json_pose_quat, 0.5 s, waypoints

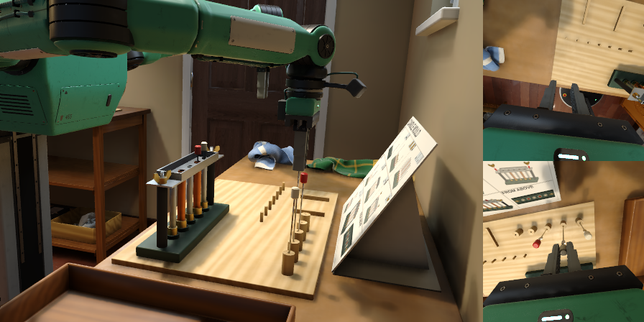R 669 -129 206, 0 -1 -100, 0 -100 1, 13. L 482 334 293, 0 0 -100, 1 -100 0, 27. Base. Camera 778 -922 387, -26 94 -22, 96 28 4
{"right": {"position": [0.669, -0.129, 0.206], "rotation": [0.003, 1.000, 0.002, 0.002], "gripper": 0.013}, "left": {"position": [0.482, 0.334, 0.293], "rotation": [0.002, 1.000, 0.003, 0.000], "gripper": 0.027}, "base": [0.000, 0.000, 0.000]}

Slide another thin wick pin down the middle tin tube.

{"right": {"position": [0.567, -0.102, 0.310], "gripper": 0.000}}
